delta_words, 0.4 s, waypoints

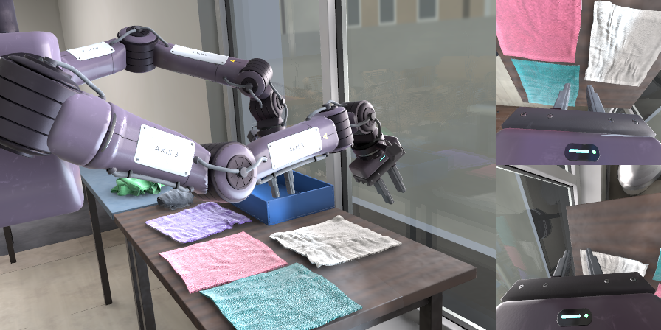R 294 357 1050, 44 87 22, -78 49 -39, 29. L 54 362 1140, 11 97 -21, 89 -1 45, 31. Base. Camera 544, -2 25 97, 100 8 0

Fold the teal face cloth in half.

R down 1 away 4 tipaway 0 L down 2 away 5 tipaway 0 B488469500
